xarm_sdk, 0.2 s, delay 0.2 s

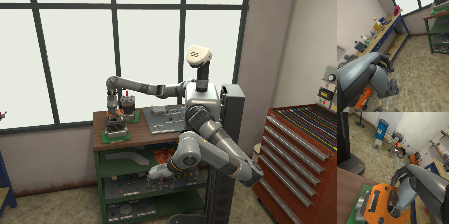R 595 -288 187, -5 -9 -100, -10 99 -8, 4, tips 17 30 108, 25 57 109, 6 44 69, -13 42 61. L 220 510 284, 0 0 -100, -98 19 0, 10, tips 18 -28 107, 26 -65 109, 6 -44 75, -13 -40 67. Camera 156 1247 957, 5 -90 -43, -100 -6 2
right.set_servo_cartesian([595.5, -288.2, 187.5, -175.3, -3.2, -174.2])
right.set_gripper_position(32)
right.move_thumb(16.7, 30.4, 108.2)
right.move_index(24.9, 57.3, 108.9)
right.move_middle(5.6, 43.9, 68.7)
right.move_ring(-13.3, 41.5, 61.2)
left.set_servo_cartesian([220.4, 510.3, 284.2, 180.0, -0.1, -101.2])
left.set_gripper_position(90)
left.move_thumb(17.6, -27.8, 107.4)
left.move_index(25.6, -65.0, 109.0)
left.move_middle(5.6, -43.8, 74.6)
left.move_ring(-13.1, -40.3, 66.7)

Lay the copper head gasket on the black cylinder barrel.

right.set_servo_cartesian([593.7, -285.9, 180.6, -175.2, -3.6, -173.2])
right.set_gripper_position(0)
right.move_thumb(18.4, 35.6, 106.0)
right.move_index(24.9, 52.8, 106.4)
right.move_middle(5.6, 43.9, 68.0)
right.move_ring(-13.4, 41.5, 60.4)
left.set_servo_cartesian([220.2, 510.5, 284.2, 180.0, -0.1, -101.1])
left.set_gripper_position(91)
left.move_thumb(17.6, -27.6, 107.5)
left.move_index(25.4, -65.1, 108.7)
left.move_middle(5.6, -43.9, 74.2)
left.move_ring(-13.1, -40.2, 66.8)
